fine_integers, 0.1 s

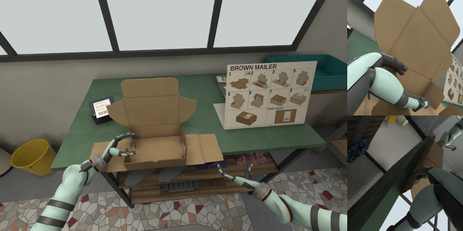R 374 -299 829, 100 -4 0, 4 100 0, 81, tips 13 -31 89, 18 110 90, 3 111 91. L 445 107 922, 1 -100 -5, -99 -1 -11, 63, tips 20 -3 105, 18 -79 106, 8 -78 106. Base. Head -6 41. Camera 115 -11 1412, 69 -8 -72, -11 -99 1
37384,-29926,82904,310,15687,-317,8060,1277,-3138,8896,1787,11029,8982,342,11061,9082,44512,10711,92153,11943,-13223,12772,6297,1973,-310,10508,1801,-7930,10551,764,-7803,10583,0,0,0,-1083,7223

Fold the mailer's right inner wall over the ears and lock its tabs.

39503,-29948,81651,308,15743,-367,8060,1297,-3081,8921,1789,11032,8977,357,11028,9067,44532,10781,91534,11927,-13073,12790,6681,1323,-83,10472,1763,-7943,10547,383,-7983,10572,6,-7,-2,-1083,7223
